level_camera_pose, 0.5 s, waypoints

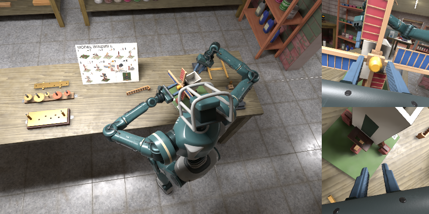R 350 1264 958, -36 90 -24, -93 -35 9, 28. L 203 1226 789, 83 -2 55, 55 -1 -83, 46. Base. Camera 1472, 6 88 46, 100 -7 0
R588816489464590476407465509028 L551806447583498555555499417046 B500500500

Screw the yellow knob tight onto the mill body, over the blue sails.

L550807447584498555555501416041
